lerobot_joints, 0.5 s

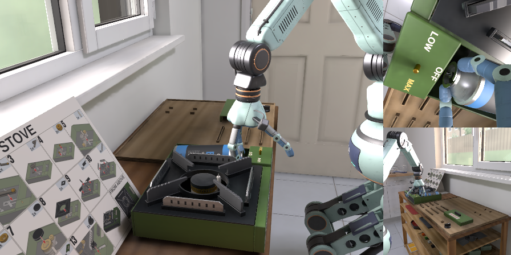R joints -44 28 95 -10 48 51, 367 367 73, 2 2 -100, 100 -1 2, 93, tips 0 -112 126, 24 11 144, -23 10 144. Torso joints 167. Base. Camera 292 1243 497, 22 -90 -37, -97 -22 -3
{"j1.pos": -43.9, "j2.pos": 28.3, "j3.pos": 94.6, "j4.pos": -10.5, "j5.pos": 47.8, "j6.pos": 50.9, "grip.pos": 65, "thumb_x.pos": 0.0, "thumb_y.pos": -111.9, "thumb_z.pos": 126.0, "index_x.pos": 23.7, "index_y.pos": 10.6, "index_z.pos": 144.3, "middle_x.pos": -22.9, "middle_y.pos": 10.1, "middle_z.pos": 144.4, "t1.pos": 167.4, "forward.pos": 0.0, "left.pos": 0.0, "turn_left.pos": 0.0}

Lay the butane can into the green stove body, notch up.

{"j1.pos": -44.2, "j2.pos": 28.2, "j3.pos": 95.8, "j4.pos": -12.3, "j5.pos": 46.0, "j6.pos": 52.5, "grip.pos": 55, "thumb_x.pos": 0.0, "thumb_y.pos": -111.6, "thumb_z.pos": 125.6, "index_x.pos": 13.5, "index_y.pos": 8.8, "index_z.pos": 141.1, "middle_x.pos": -12.5, "middle_y.pos": 8.6, "middle_z.pos": 140.9, "t1.pos": 167.4, "forward.pos": 0.1, "left.pos": -0.1, "turn_left.pos": 0.0}
